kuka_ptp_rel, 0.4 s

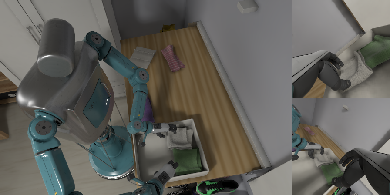R joints 57 49 -42 87 98 -68 -25, 524 -221 1023, -11 30 -95, 63 76 17, 49, tips 15 15 124, 21 79 125, 4 79 125. L joints 53 2 -89 84 -9 -102 107, 492 9 858, 35 12 -93, -82 -44 -37, 49, tips 15 -15 124, 22 -79 125, 4 -79 125. Torso joints 350. Base. Camera 592 -408 1915, -23 50 -84, 96 27 -11

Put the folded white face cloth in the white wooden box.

R: PTP_REL {A1 -0.01, A2 0.04, A3 0.01, A4 0.09, A5 -0.01, A6 0.02, A7 0.05}
R: GRIP(49.7)
L: PTP_REL {A1 0.61, A2 0.46, A3 1.29, A4 1.63, A5 1.39, A6 -0.64, A7 -1.64}
L: GRIP(49.7)
